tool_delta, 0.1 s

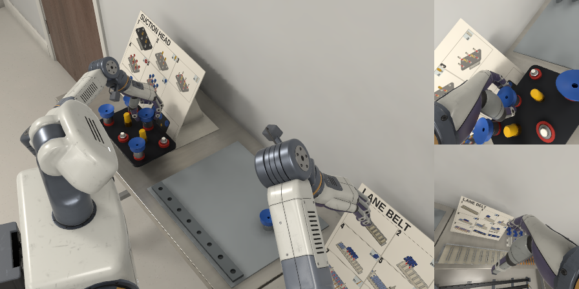R 180 926 737, 0 100 0, 96 0 28, 96, tips 15 -12 123, 21 106 124, 4 106 125, -13 107 122, -28 104 102. L -265 1339 1496, 0 100 0, -98 0 -21, 40, tips 15 -19 124, 24 -74 125, 6 -75 125, -10 -41 58, -21 -41 52. Base. Camera 1445, -2 70 71, 100 3 0

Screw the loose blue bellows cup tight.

R500500500t500500500 L500499500500500477504t500503500i500496500m500496500r501501501l500501501 B500500500
